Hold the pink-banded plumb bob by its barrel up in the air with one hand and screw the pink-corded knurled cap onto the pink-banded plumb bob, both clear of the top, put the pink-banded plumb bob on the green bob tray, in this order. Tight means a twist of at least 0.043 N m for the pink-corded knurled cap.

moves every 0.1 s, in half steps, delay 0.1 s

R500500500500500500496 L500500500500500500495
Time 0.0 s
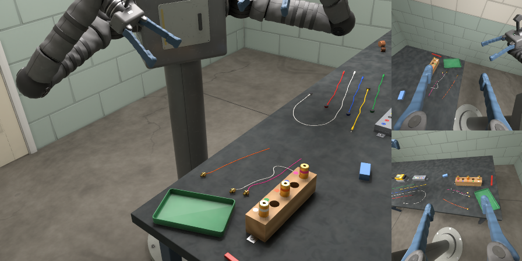C532 R474606519570563466454504411124e369623529 L542587543449550430419499559124e623620608

R498504493501498498500 L498510493508498502500
R497508482503496499488 L495528482521494507482
R495516465506492496500 L489556463541488515500
R493522445511488493482 L483586442562480522469
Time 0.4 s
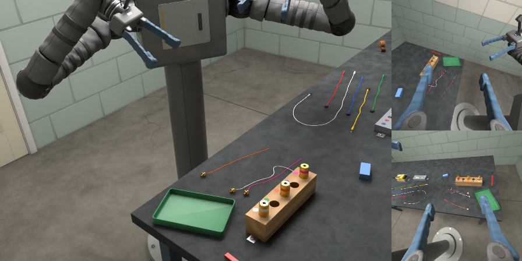C532 R473606518571562468455505411113e369625530 L542590541449554433418493557119e623620607

R491526432511484491500 L478608426575468522500
R487526424510484489492 L477620415582460520488e461502414
R487526424508484488500 L478622413579452515500e454502409
R487524424506486487492 L478622411575444510487e447504409
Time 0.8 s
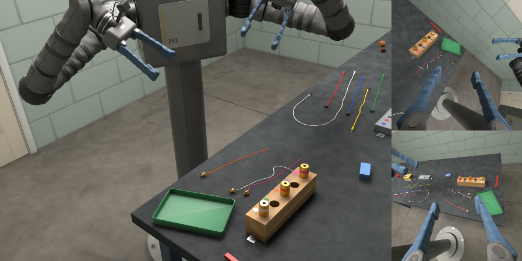C532 R472611506577560479465513407094e367632534 L538608529451573452413461531081e618620596

R489526425504486489500 L478622411568438503500
R488526427502488488492 L477622408564434498488
R490530427500488487500 L477622408557428493500
R490532427500490487491e516528503 L477620408552422489488
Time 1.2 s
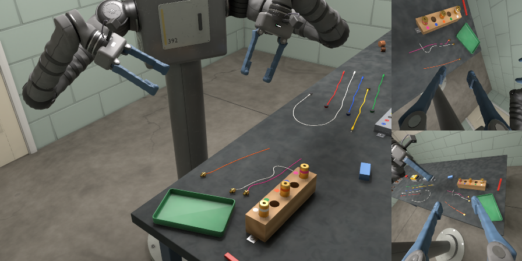C532 R470615493583555488474518405079e367637537 L534629513463588471412456480057e609621581

R490536427497490489500e518528502 L477620410547416486500e427490422
R492540428495492488493 L476620412541412484489e424478423
R492544428494492487500 L475622414536406480500e421466426
R494548429492492487497 L476620419532402479496e411462425
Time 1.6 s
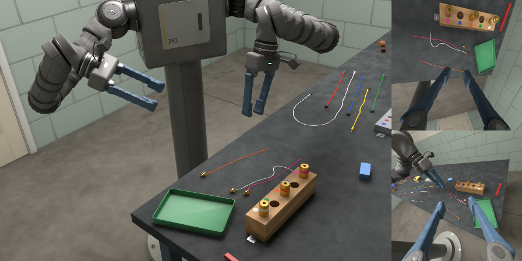C532 R468621481587548493482518403063e370641537 L530650498481597484432476431034e596619567

R494550429490492486500 L479614424527398475500e400466427
R494552429488492486500 L479608430521396473500e386474431
R493552430487494487500 L481602437516394471500e375482438
R493552430485494487500 L484594446512392470500e366492446
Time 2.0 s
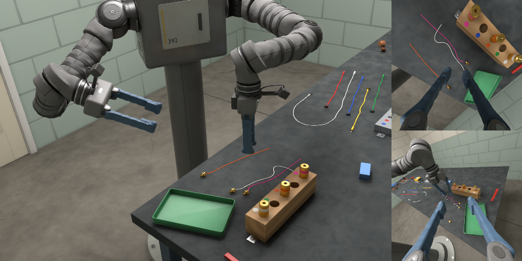C532 R467630468591541495489514402060e374645536 L526670485502600497483498402030e579613554

R494550433485494487500 L486586458507400471500e365504456
R495548431483494486500 L488578467504412474500e369510468
R494542439483496488500 L489566475502436482500
R495534450486498491500 L493550483499460489500
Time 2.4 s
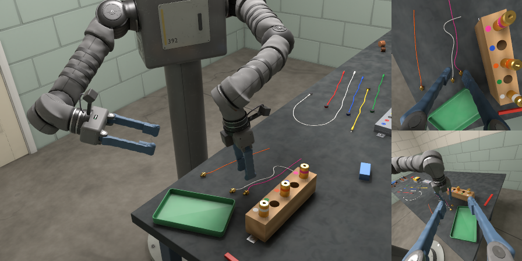C532 R466639456594532496494506400060e380647534 L524685478517598509539502408030e556613546

R496520467489500494500 L495532490
R499510483494500498500 L497518495499494497500
R500504494
hold
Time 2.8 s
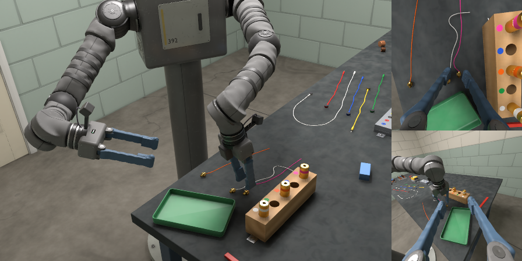C532 R465642451596529495495500400060e383648532 L523690476519598511550500414030e545615544

L500500500
L500500500500500500494
L500502500500498500500
L503506499500496500500
L503510497500494500500
L505512497500492500500
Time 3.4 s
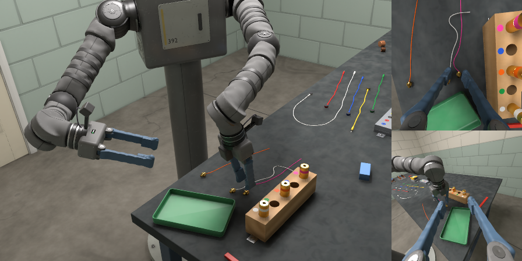C532 R465642451596529495495500400060e383647532 L523691476519598512551500414024e544616544

L503512497500492500500
L505512497500492500500
L505512497498492499500
L505512497498492499500
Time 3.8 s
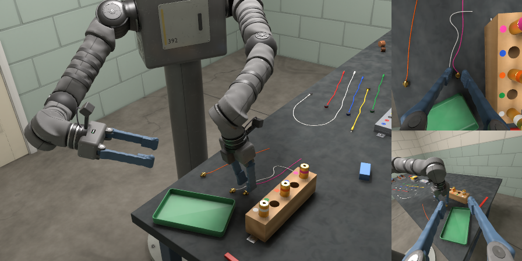C532 R465642451595529495495500400060e383647532 L524693476518598513555500417024e542617544

L505512497500492500500
L505512497500492500500
L503512497
L501512498
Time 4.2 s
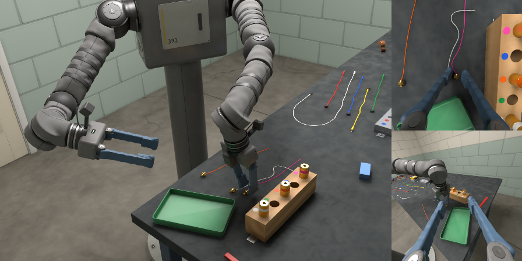C532 R465642451595529495495500400060e383647532 L525695475518598513559500419024e541618545

L500512500
L500512500
L500510500
L500508500
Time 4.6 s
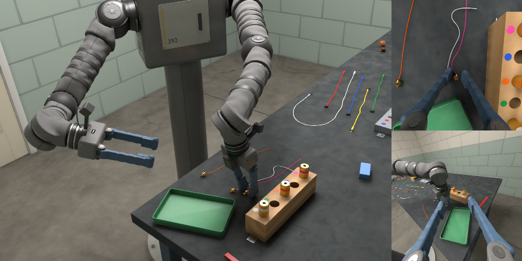C532 R465642451595529495495500400060e383647532 L525697475518598513560500420024e540619545

L500508500
L500508500
L500508500
L500500500
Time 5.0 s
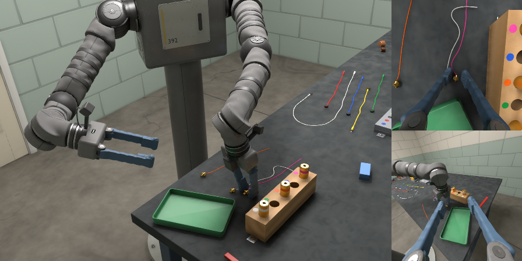C532 R465642451596529495495500400060e383647532 L525698475518598513560500420024e539619545

hold
hold
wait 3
L500502500500500500495
L500502500500500500476
